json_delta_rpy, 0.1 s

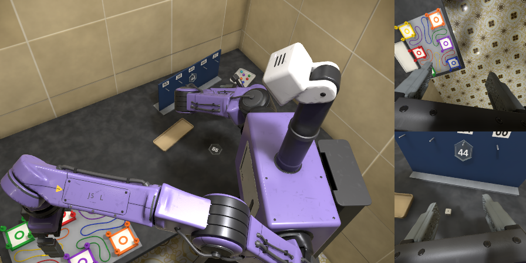R 114 -643 892, 64 -54 -54, -55 -82 17, 75. L 580 141 1284, 0 0 -100, 0 100 0, 94. Base. Camera 344 472 2049, -8 -61 -78, -100 6 6

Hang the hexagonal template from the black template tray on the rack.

{"right": {"position": {"x": -11.5, "y": 9.5, "z": -1.3}, "rotation": {"roll": 1.6, "pitch": 3.8, "yaw": 2.0}}}
